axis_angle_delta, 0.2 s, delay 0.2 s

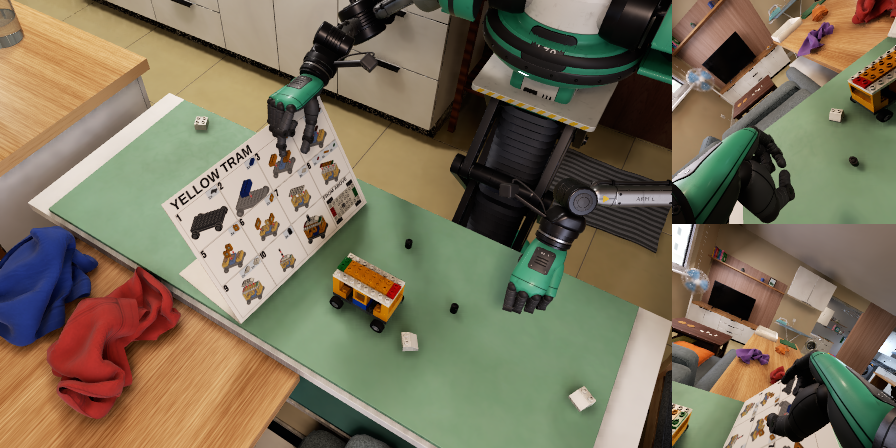R 519 -320 299, 50 18 -85, 86 -18 47, 29, tips 15 16 124, 16 76 125, 6 43 74, -10 40 66, -22 39 60. L 501 146 142, 1 -1 -100, -100 -1 -1, 0, tips 18 -37 106, 18 -57 108, 7 -44 74, -9 -40 66, -21 -39 59. Base. Camera 1111 146 1017, -53 -33 -78, -53 85 0

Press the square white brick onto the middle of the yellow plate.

right position: -3.1 -7.9 4.9; rotation: -0.16 0.51 -0.85 10.5; gripper: 2.6; thumb: 0.0 0.2 0.0; index: 0.0 0.1 0.1; middle: 0.0 0.0 0.0; ring: 0.0 0.0 0.0; little: 0.0 0.0 0.1
left position: 0.0 0.0 0.0; rotation: 0.25 -0.78 -0.58 0.1; thumb: 0.0 0.0 0.0; index: 0.0 0.0 0.0; middle: 0.0 0.1 0.0; ring: 0.0 0.0 0.0; little: 0.0 0.0 0.0
base: 0.0 0.0 0.0
